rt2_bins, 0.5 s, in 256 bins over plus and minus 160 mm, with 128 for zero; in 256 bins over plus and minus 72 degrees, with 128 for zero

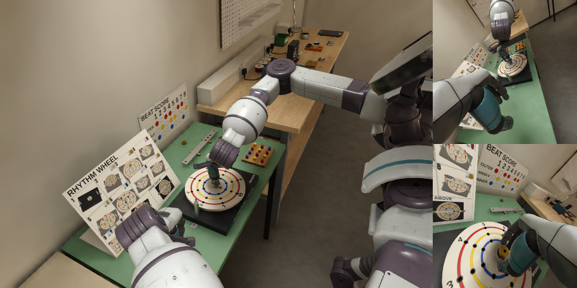R 676 -3 102, 0 -1 -100, 61 -79 1, 36, tips 21 30 153, 34 87 154, 9 86 154. L 598 388 214, 1 0 -100, -42 91 0, 42, tips 22 -27 153, 34 -89 154, 9 -89 154. Base. Camera 246 748 923, 39 -70 -60, -89 -46 -4

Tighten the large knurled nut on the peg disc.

0 128 125 127 129 129 216 177 128 128 128 128 128 128 128 128 128 128 128 128 128 128 128 164 128 128 128 128 128 128 128 128 128 128 128 128
